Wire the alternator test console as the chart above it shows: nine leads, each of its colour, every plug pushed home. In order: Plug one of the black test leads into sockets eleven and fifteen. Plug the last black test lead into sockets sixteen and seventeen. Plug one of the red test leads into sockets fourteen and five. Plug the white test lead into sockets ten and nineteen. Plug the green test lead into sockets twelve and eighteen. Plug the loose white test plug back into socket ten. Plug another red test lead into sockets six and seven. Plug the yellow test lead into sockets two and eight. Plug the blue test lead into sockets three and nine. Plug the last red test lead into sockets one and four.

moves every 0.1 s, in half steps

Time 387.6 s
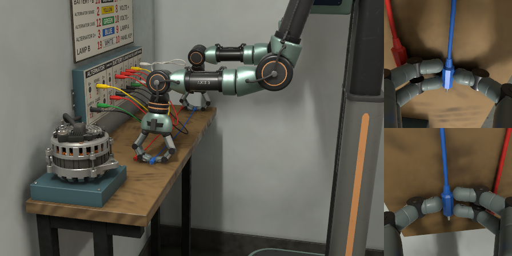C517 R506626712496599516402493521010t500486629i512513630m488513631e585557685 L475626567490599487598507480011t500514629i512487630m488487631e558557560

Rt500500499i500499500m500499499 Lt500500499i500501499m500501499
Rt500503497i500498498m500497497 Lt500497498i500502499m500503498
Rt500506496i500496497m500495496 Lt500494496i500504498m500505497
hold
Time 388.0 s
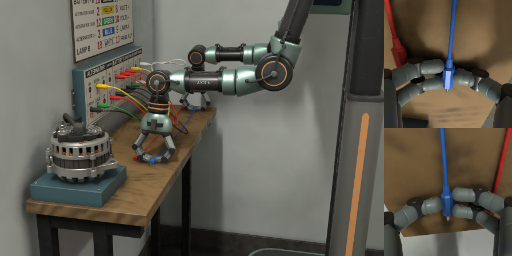C517 R506626712496599516402493521009t500486628i512512629m488512630e585557685 L475626567490599487598507480009t500514628i512488630m488488630e558557560

Rt500506497i500495498m500495498 Lt500494497i500506498m500506497
hold
hold
Rm500494498 Lt500494497
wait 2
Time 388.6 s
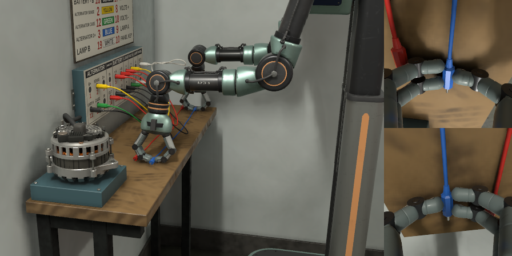C517 R506626712496599516402493521008t500486628i512512629m488511630e585557685 L475626567490599487598507480008t500513628i512488629m488488630e559557560

R501478492t500511494i500491496m500491495 L506480505t500490494i500509496m500509495
R501456487t500515491i500488494m500487493 L507458512500502500500t500485491i500513494m500513493
R498442484500492503500i500487494 L505442516500508500500i500513493
R497438485498484504500t500515490i500487493m500486492 L505438516500516500500t500485491i500513493m500513493
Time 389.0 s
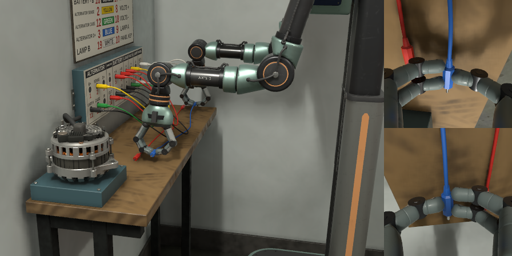C517 R506619710495599516402492519007t500487628i512511630m488511630e587557684 L476619569490599487597507478007t500512628i512489630m488489630e560557561

R495434486498474507500 L500432517500524500500
R493430490498468507500 L495426516498530501500m500514493
R493426490498464507500 L493420518498534501500
R491424491499464508500 L495420516497536500500
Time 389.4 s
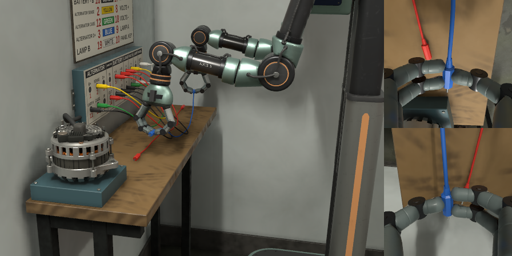C517 R504605708487598512401488498007t500487628i512511630m488511630e589558684 L475605573487599489591508459007t500512628i512489630m488489630e560557563

R490424490499462508500 L495418516497538500500
R492426489498464507500 L495422516497536500500
R492424489498464507500 L494424519498536501500
R491424491499462508500 L493426520500538500500
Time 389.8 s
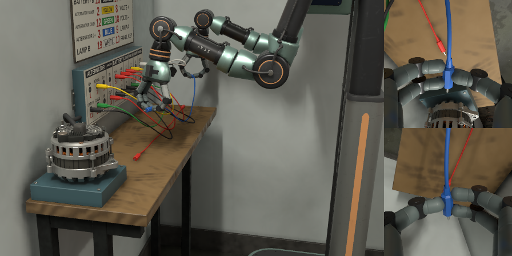C517 R502589705479598506406482471007t500487628i512511630m488511630e588557688 L473588577484598491576507436007t500512628i512489630m488489630e557556567

R491428491498464507500 L491438521499536498500
R489428488498462507500 L486444525497536500500
R483436487499462506500 L484456526497536500500
R479444485501462504500 L481462529499536498500
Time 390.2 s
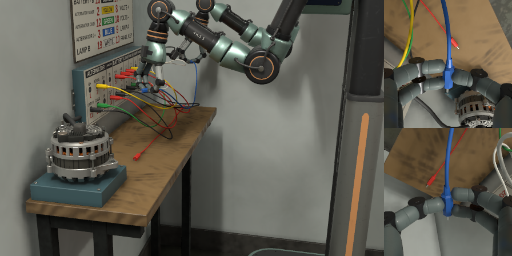C517 R499575703473596499418477447007t500487628i512511630m488511630e584555693 L471576582482598495556506418007t500512628i512489630m488489630e551553571

R473454480501464502500 L478472531499536498500
R467464475503464500500 L478478534499536498500
R460476472506464498500 L476486535499536498500
R456486470508462497500 L473492537499536498500
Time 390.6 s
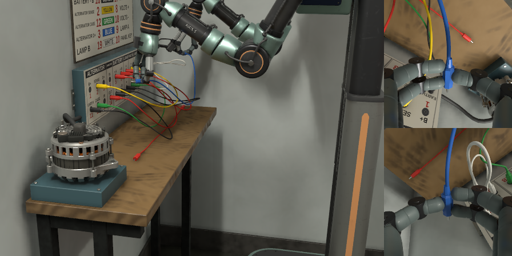C517 R492567698474596494435478427007t500487628i512511630m488511630e574552689 L466572589483598498533504406007t500512628i512489630m488489630e545550576

R451498467511464495500 L472498540497538500500
R448508466512466493500 L472500540497536500500
R443514462514464492500 L471502541499536498500
R441516464514466492500 L469504540498536497500
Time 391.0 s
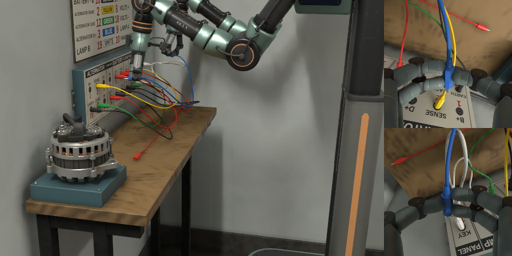C517 R482568693479598496453486413007t500487628i512511630m488511630e562548679 L460572597484599500511502401007t500512628i512489630m488489630e540546581

R441518464514466492500 L469504540499536498500
R444520467512470493500 L469506540499534498500
R445522476509476496500 L466510535499526498500
R446524487509482499500 L458516528498518501500
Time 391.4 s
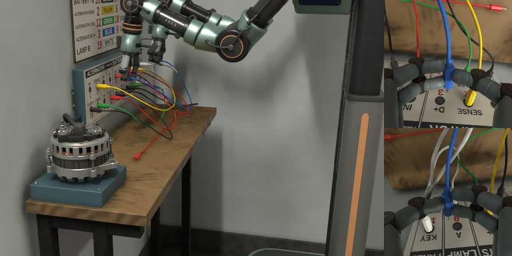C517 R468574685486599501476498403007t500487628i512511630m488511630e551540672 L452574606487599503484501401007t500512628i512489630m488489630e533540585

R454522499 L460518517498510501500
R464518504 L467518509
R481510504 L482510503501500502500
L496502501
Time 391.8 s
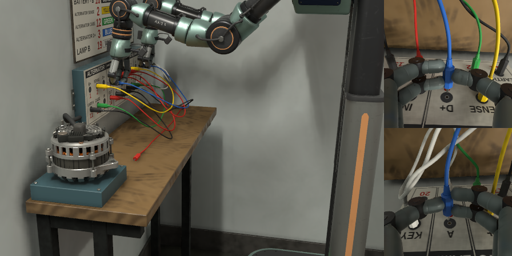C517 R460578685487599503480500402007t500487628i512511630m488511630e546535674 L445578609487599502479500402007t500512628i512489630m488489630e528535584

hold
Rt500515491i500486492m500487493
R503498500 Li500514492m500514492
hold
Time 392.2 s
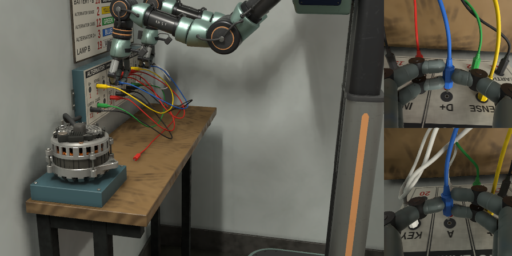C517 R460578685486599503480500402006t500487628i512511630m488511630e546535674 L444578609486599503479500402007t500512628i512489630m488489630e528535584

R501498502
R501498502
hold
hold
hold
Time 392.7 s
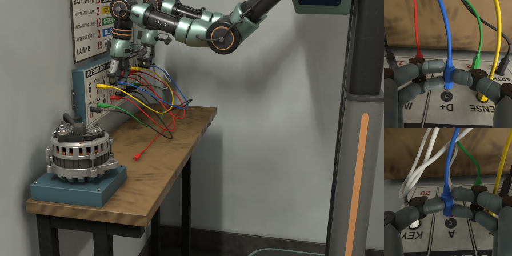C517 R460578685486599503479500402006t500487628i512511630m488511630e546535674 L444578609486599503479500402007t500512628i512489630m488489630e528535584

R498496497501498502500 L497496502501500502500
R493496498501498504500 L492496503501502504500
R490500497501498504500 L488500501501502504500
R491504501 L491504501
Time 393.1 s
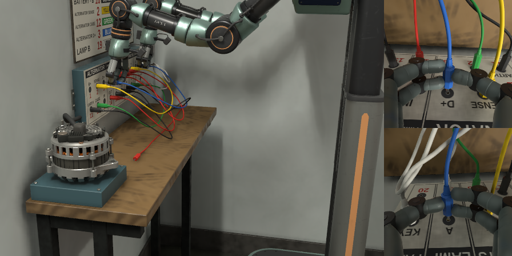C517 R458578685484599503481500402006t500487628i512511630m488511630e546535674 L443578609484599504478500402007t500512628i512489630m488489630e527535584

R491502501 L491500501
R492496503 L491498501
hold
R497498500
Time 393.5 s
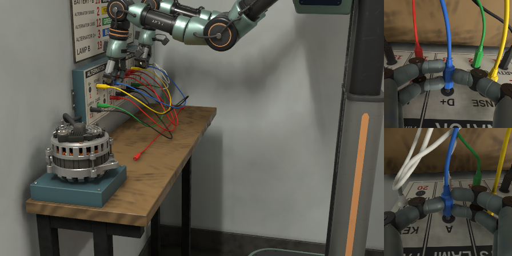C517 R457578686484599503481500402006t500487628i512511630m488511630e544533674 L441579610484599504479500402007t500512628i512489630m488489630e526533584

hold
hold
R491498501 L490496503
R482496503 L481496504499502498500
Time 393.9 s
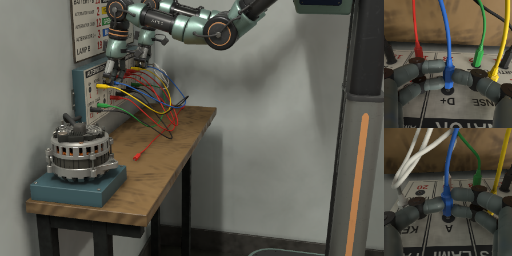C517 R456578686484599503481500402006t500487628i512511630m488511630e544533674 L440578610484599504479500402007t500513629i512489630m488489630e525533584

R475496503 L476496505
R474498504 L475498506
R472498506 L472498506501500502500
R474498504 L475498506
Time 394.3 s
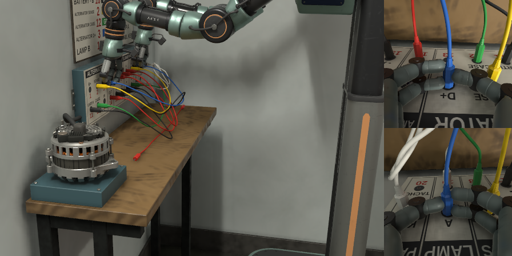C517 R454578686485599503481500402006t500487629i512511630m488511630e541529676 L438578610486599503478500402007t500513629i512489630m488489630e521528584

R484498502 L485498503
R493498500 L492498503
R497498500500500500500 L498498501
R503498498 L503498500
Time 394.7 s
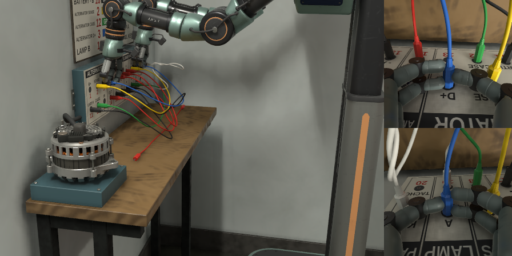C517 R454578686484599503481500402006t500487629i512511630m488511630e541530676 L438578610485599504478500402007t500513629i512489630m488489630e522530584

R506498498 L504498499
R506498498 L507498500
hold
hold
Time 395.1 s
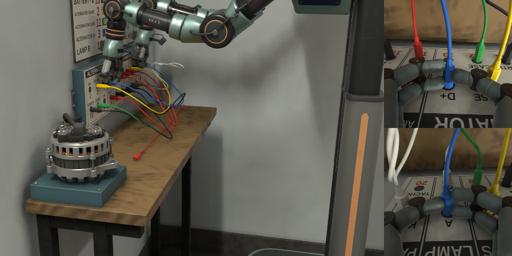C517 R454578686484599503481500402006t500487629i512511630m488511630e542531675 L438578610485599504478500402007t500513629i512489630m488489630e523531584

hold
hold
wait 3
Rt500514491i500489493m500488493 Lt500487491i500511493m500511493
Rt500506497i500495498m500495498 Lt500494497i500505498m500505498
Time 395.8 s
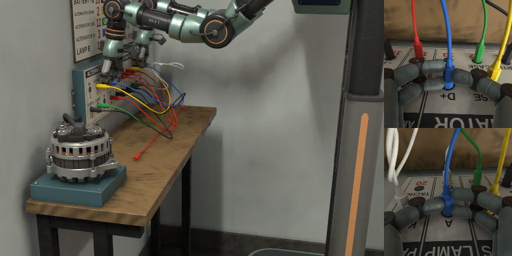C517 R454578686484599503481500402007t500487629i512511630m488511630e543531675 L438578610485599504478500402007t500513629i512489630m488489630e524531584

Rt500499500i500501500m500501500 L504498499t500501500i500499500m500499500
Rt500498500i500501500m500502500 L504500499t500502500i500498500m500498500
Rt500497499i500502499m500503500 L504500499t500503500i500497499m500497500
Rt500497499i500503499m500504500 Lt500503499i500497499m500496500
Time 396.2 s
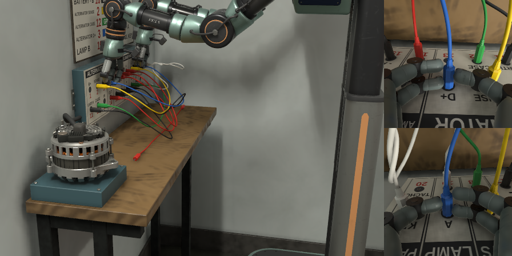C517 R455578686484599503481500402010t500485629i512513631m488512630e543531675 L439578610485599504478500402011t500515629i512487631m488488630e523531584

Rt500497500 Lt500503500
Rm500503500 Li500498500m500497500
Rt500499501i500502501
R500498500
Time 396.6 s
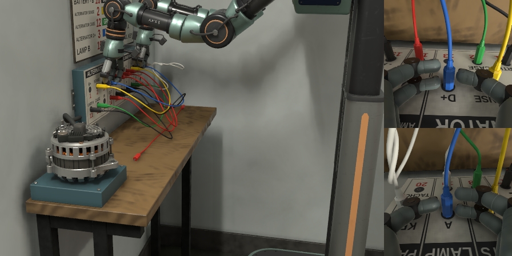C517 R455578686484599503481500402017t500482629i512516630m488516630e543531675 L439579610485599504478500402018t500518629i512484630m488484630e524531584

hold
L500498500
L502496499
R513488498 L512486496
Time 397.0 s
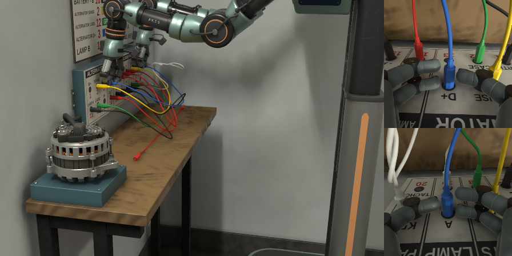C517 R454578686484599503481500402017t500482629i512516630m488516630e542531675 L439578610485599504478500402018t500518629i512484630m488484630e523531584

R529474496i500502500 L530476490t500500501
R544468500500506500500i500501500 L540472476501492502500
R551468512498516501500 L543474457503484500500
R546474529498526501500 L532482439502474499500
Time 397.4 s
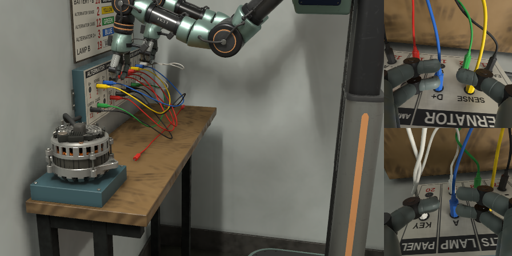C517 R462573687484599503476499403018t500482629i512517631m488516630e548537674 L445574605484599504483501401018t500518630i512484630m488483630e529537583

R535478541497534500500 L519490427502466499500
R527482544497538500500m500501500 L509496421502464499500
R527484547497538500500 L507496418503462500500
R530484545497536500500 L509496421503462500500
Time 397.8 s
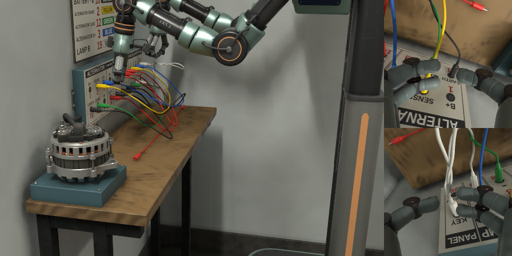C517 R469569697485599506449497414018t500482629i512517631m488517630e551540679 L448572587483599501512503401018t500518630i512484630m488483630e531542572

R530482545497538500500 L509494421503462500500
R530486545497538500500 L512498425502462499500
R529494543497538500500 L512502432500464500500
R528504539497538500500 L513510443501464502500
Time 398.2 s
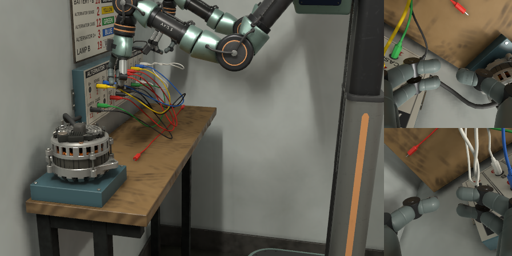C517 R475567706487599508427495432019t500482629i512517631m488517630e554541686 L450573572483599498538504408018t500518630i512484630m488483630e532544561

R529512536498538501500 L515516452503462500500
R529520533498536501500 L515524462503462500500
R530528530498536501500 L516530471500462500500
R529538526500536500500 L519538481500464500500
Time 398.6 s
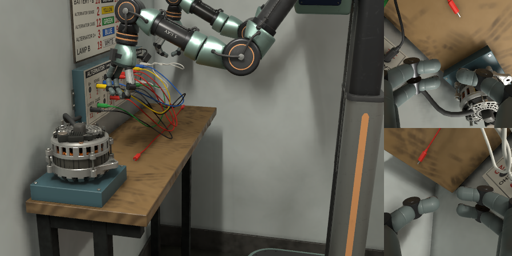C517 R480572713488599510412494453019t500482629i512517631m488517630e559544691 L453578565484599494562506422018t500518630i512484630m488483630e536547554

R529550523500538500500 L519542489500462500500
R529562519500538500500 L520550497501462502500
R529570516501536502500 L521554509501464502500
R529576513501538502500 L523562515502462499500
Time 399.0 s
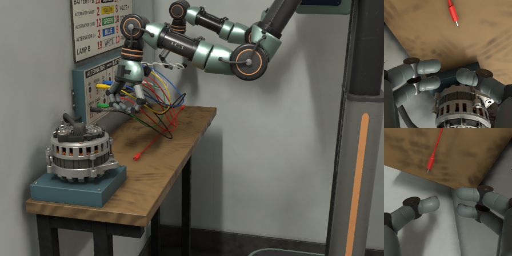C517 R486586717491599513402494479019t500482629i512517631m488517630e565548692 L457589565486599491581506441018t500518630i512484630m488483630e541550555

R529578513501538502500 L524564520502462499500
R529578513500538500500 L524566522501462502500
R529578513501536502500 L524566522501462502500
R525568511501532502500 L521560519500468500500
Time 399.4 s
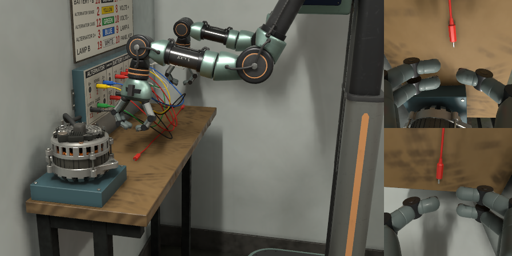C517 R492603720495599515400494506019t500482629i512517631m488517630e572551692 L462604569489599489594507466018t500518630i512484630m488483630e546552560

R521558509501528502500 L518550514500472500500
R516542505500522500500 L514536512500478500500
R512526503500514500500 L510524507501486502500
R507512502 L505512504501494502500
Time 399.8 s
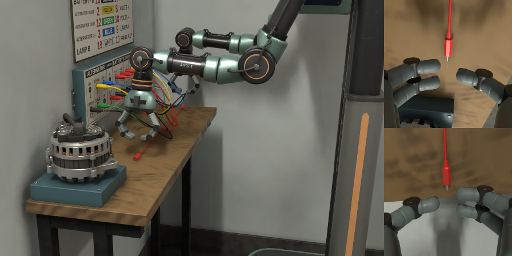C517 R495611721497599516402494519019t500482629i512517631m488517630e574552692 L464611572490599487598507479018t500518630i512484630m488483630e548553563

R504504499501502502500 L503502500500498500500
hold
hold
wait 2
R502496499
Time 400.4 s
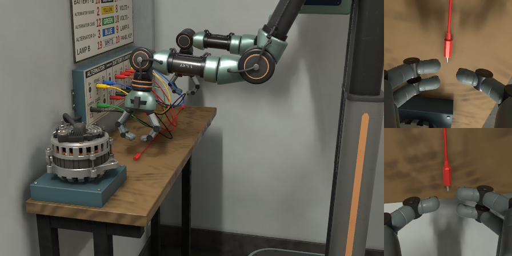C517 R495611721496599516402493520019t500482629i512517631m488517630e574552692 L464611572491599487598506480018t500518630i512484630m488483630e548553563

hold
hold
hold
R501518494 L501520504
R497540490498502501500 L499542508
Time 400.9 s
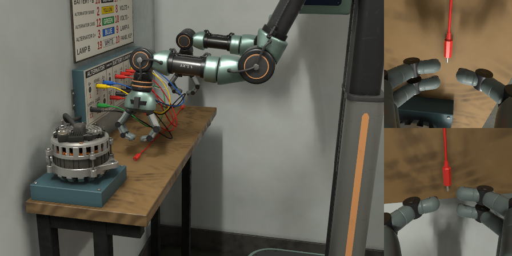C517 R495613721496599516402493520019t500482629i512517631m488517630e574552691 L464613572491599487598506480018t500518630i512484630m488483630e547553564

R496548491 L498548511
R495542494 L497542510
R498534497 L499534506500500503500
R500526497 L500526503
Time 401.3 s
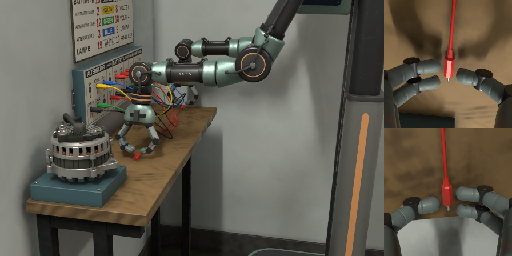C517 R493622719496599516402493521019t500482629i512517631m488517630e572551690 L463622574491599487598507480018t500518630i512484630m488483630e546552566

R503522498 L503522500
R503520498 L503520500
R502512499 L503512500
hold
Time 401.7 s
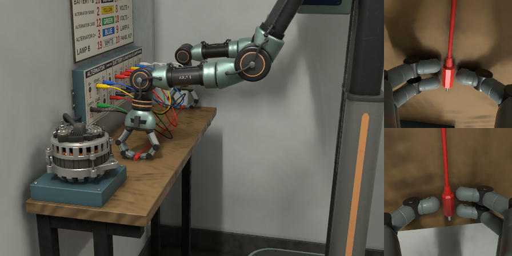C517 R494626719496599516402493521018t500482629i512517630m488517630e571551690 L463626574490599487598507480017t500518629i512484630m488483630e545551566

hold
Rt500504500i500496500m500496500 Lt500496501i500504501m500504501
Ri500495500
Rt500504500m500495500 Lt500496500i500504500m500505500
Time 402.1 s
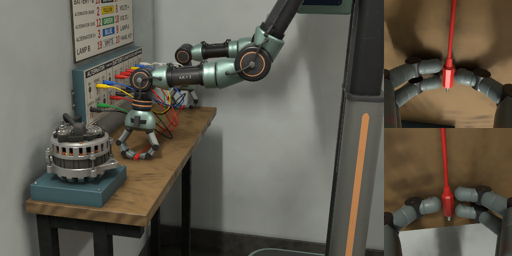C517 R493626719496599516402493521013t500485629i512514630m488515630e571551690 L463626574490599487598507480012t500515629i512486630m488486631e545551566

Rt500503501i500496501m500495501 Lt500499500i500505500m500505499
Rt500498501i500501501m500495500 L504504499i500501500m500501499
Rt500500499i500499499m500499499 Lt500497498i500502499m500503498
Rt500504497i500497498m500498497 Lt500494497i500504498m500505497
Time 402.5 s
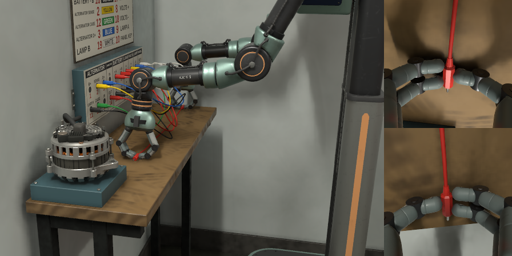C517 R493626719496599516402493521010t500485629i512513630m488512631e571551690 L463626574490599487598507480010t500514629i512487630m488488631e545551566

Rt500507496i500495497m500496497 Lt500494497i500505498
Ri500495498 Lt500494497i500506498m500506497
Ri500494499m500495498 Lt500494497
hold
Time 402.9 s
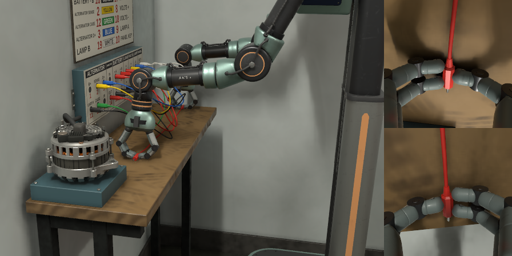C517 R493626719496599516402493521008t500487628i512512629m488512630e571551690 L463626574490599487598508480008t500513628i512488629m488488630e545551566

Rt500506498
Ri500494498m500494498
hold
hold
